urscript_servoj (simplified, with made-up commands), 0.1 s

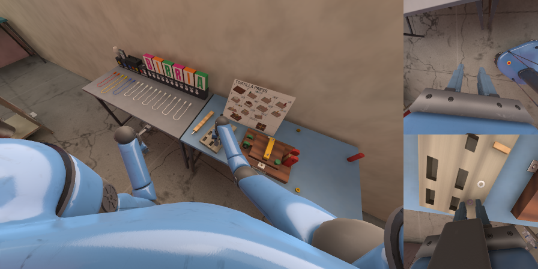R joints -21 28 62 0 -90 20, 564 -29 58, 0 0 -100, 1 -100 0, 24. L joints 29 -4 130 0 -112 114, 382 382 198, 21 11 -97, -58 -79 -22, 34. Torso joints 808. Base. Camera 99 11 870, 53 8 -84, 16 -99 0
right: servoj([-0.3682, 0.4822, 1.0903, 0.0006, -1.5726, 0.3536])
right: rq_move(189)
left: servoj([0.5083, -0.0668, 2.2692, 0.0064, -1.9606, 1.9943])
left: rq_move(162)
set_torso([0.808])
set_base([0.000, 0.000, 0.0000])

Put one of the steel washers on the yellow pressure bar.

right: servoj([-0.3740, 0.4945, 1.0252, -0.0082, -1.5200, 0.3683])
